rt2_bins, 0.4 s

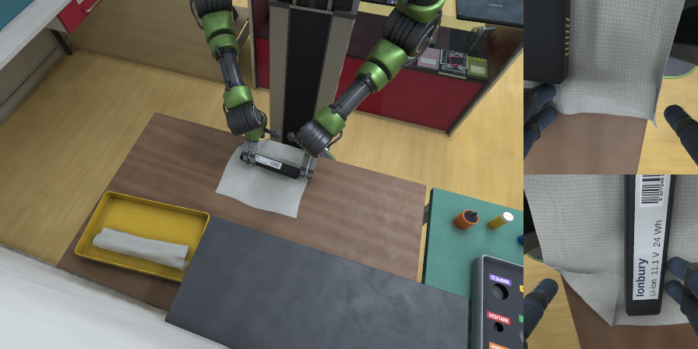R 218 -87 27, 3 0 -100, 100 -6 3, 100, tips 0 -58 147, 12 59 147, -12 58 148. L 212 100 16, 0 0 -100, -100 6 0, 98, tips 0 59 145, 12 -57 147, -12 -57 147. Base. Camera 763 120 902, -45 -16 -88, -29 96 -2

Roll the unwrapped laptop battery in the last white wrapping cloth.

0 133 125 136 127 113 128 116 128 131 126 128 125 127 128 125 127 128 128 128 128 128 128 57 128 128 128 128 128 128 128 128 128 128 128 128
